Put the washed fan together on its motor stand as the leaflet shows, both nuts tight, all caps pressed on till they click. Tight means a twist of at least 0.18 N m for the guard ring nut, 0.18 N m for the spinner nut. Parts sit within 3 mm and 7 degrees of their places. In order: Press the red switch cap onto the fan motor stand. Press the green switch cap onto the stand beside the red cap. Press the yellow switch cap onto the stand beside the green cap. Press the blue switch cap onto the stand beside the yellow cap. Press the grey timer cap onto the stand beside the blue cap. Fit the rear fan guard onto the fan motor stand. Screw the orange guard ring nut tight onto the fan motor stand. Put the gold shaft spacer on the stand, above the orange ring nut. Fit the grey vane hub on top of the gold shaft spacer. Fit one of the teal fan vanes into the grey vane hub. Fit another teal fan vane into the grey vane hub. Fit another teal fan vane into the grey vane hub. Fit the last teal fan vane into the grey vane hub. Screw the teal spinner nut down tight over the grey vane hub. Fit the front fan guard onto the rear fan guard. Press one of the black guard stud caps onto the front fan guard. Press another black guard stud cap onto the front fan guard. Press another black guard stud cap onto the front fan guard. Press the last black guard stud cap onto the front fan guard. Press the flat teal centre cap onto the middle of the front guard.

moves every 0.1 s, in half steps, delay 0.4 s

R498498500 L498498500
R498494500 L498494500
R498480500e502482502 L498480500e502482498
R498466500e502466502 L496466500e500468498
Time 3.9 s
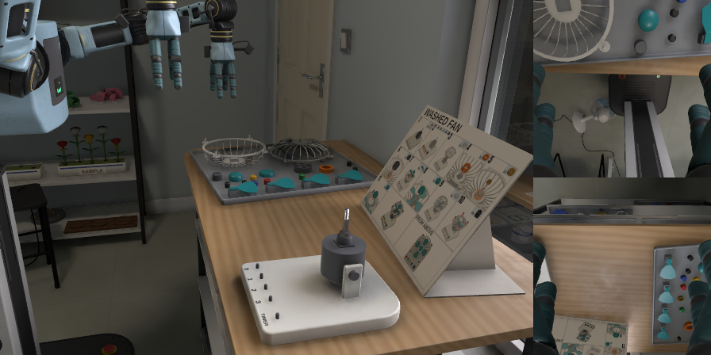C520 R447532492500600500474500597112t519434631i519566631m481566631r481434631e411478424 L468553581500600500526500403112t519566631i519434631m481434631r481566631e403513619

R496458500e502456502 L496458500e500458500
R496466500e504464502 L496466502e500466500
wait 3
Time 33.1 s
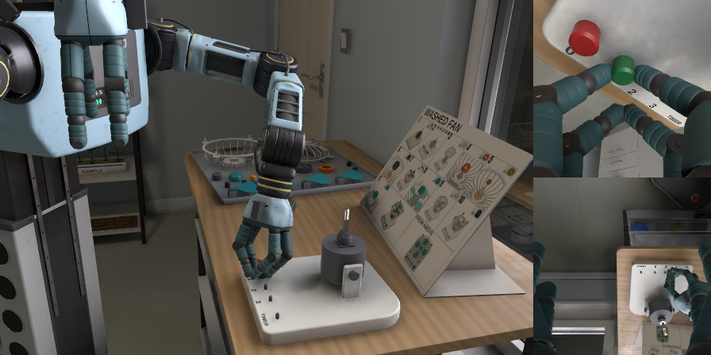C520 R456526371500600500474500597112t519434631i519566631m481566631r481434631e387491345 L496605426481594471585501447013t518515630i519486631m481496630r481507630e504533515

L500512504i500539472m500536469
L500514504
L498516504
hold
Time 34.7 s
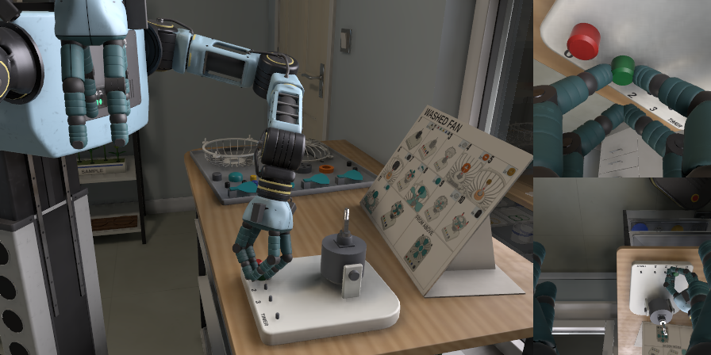C520 R456526371500600500474500597112t519434631i519566631m481566631r481434631e387491345 L496606426481594471585502447011t518514629i519487630m481497630r481506630e504533515

Lt500501500i500499500m500499500r500501500
Lt500503500i500497500m500497500r500503500
Lt500505500i500495500m500495500r500505500
Lt500508500i500493499m500486500r500512500
Lt500507501i500494500m500486501
Lt500501501i500497500m500488501r500509501
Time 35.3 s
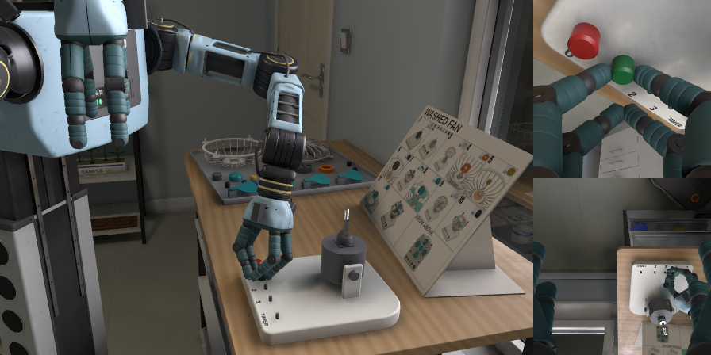C520 R456526371500600500474500597112t519434631i519566631m481566631r481434631e387491345 L496606426480594471585502447015t518516630i519485631m481495630r481508630e504533515

L498496502
L498476502r500503500
L499454508r500502500
L503444532
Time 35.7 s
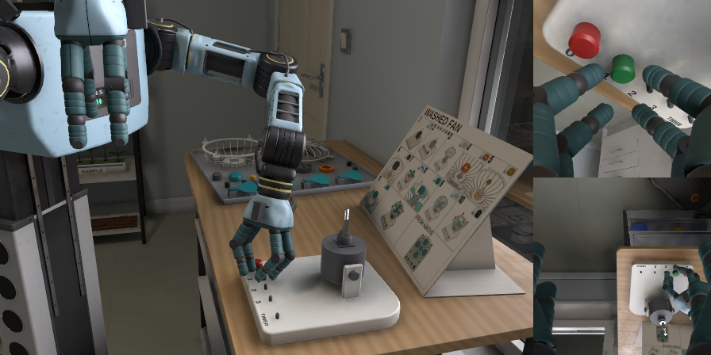C520 R456526371500600500474500597112t519434631i519566631m481566631r481434631e387491345 L496606426480594472585502447029t518523630i519478630m481483631r481518630e504533515

L506446563498500502500t501500500
L512456606496498502500
L514466640496498504500
L518476665496496504500
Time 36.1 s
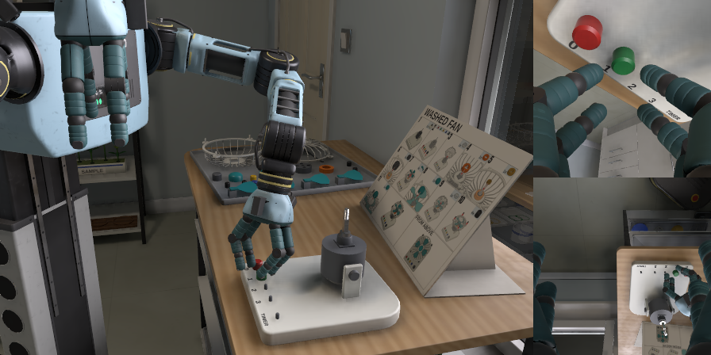C520 R456526371500600500474499597112t519434631i519566631m481566631r481434631e387491345 L496602426481594472585502447027t518521631i519478631m481479631r481521631e504532516

L519484675496496504500
L516490679496496504500
L514494680496498504500
L510496682496498504500
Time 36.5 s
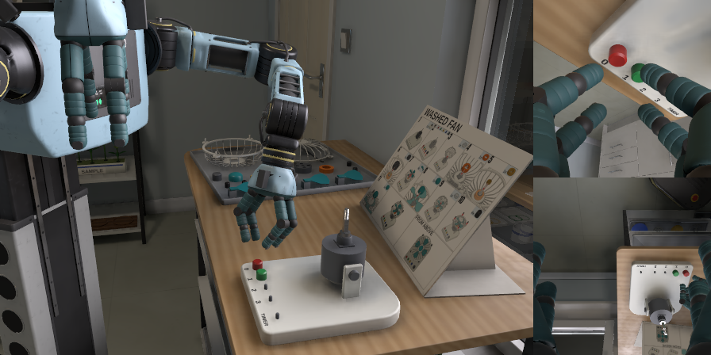C520 R456526371500600501474499597112t519434631i519566631m481566631r481434631e387491345 L498595441481593469586501448027t519521631i519478631m481479631r481522631e504528530

L506500681496498504500
L500504683496498504500
L494506682496498504500
L488510682496496504500
